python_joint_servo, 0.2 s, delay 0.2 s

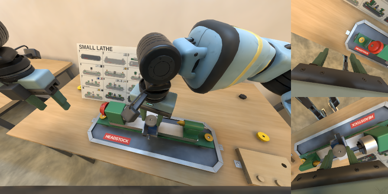R joints 128 18 -84 115 103 -94 -60, 371 -19 153, 0 0 -100, 38 93 0, 41. L joints 139 65 -90 123 108 -101 -120, 397 298 192, 1 0 -100, 1 -100 0, 69. Torso joints 397. Base. Head 0 46. Camera 198 0 442, 69 0 -72, 0 -100 0
right.servo_j([2.238, 0.315, -1.463, 2.010, 1.800, -1.641, -1.042])
right.gripper.move(0.041)
left.servo_j([2.430, 1.142, -1.567, 2.153, 1.888, -1.765, -2.091])
left.gripper.move(0.069)
torso.move(0.397)
base.move(0.000, 0.000, 0.000)
head.move(0.001, 0.808)

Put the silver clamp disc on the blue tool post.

right.servo_j([2.215, 0.316, -1.480, 2.021, 1.771, -1.626, -1.037])
right.gripper.move(0.031)
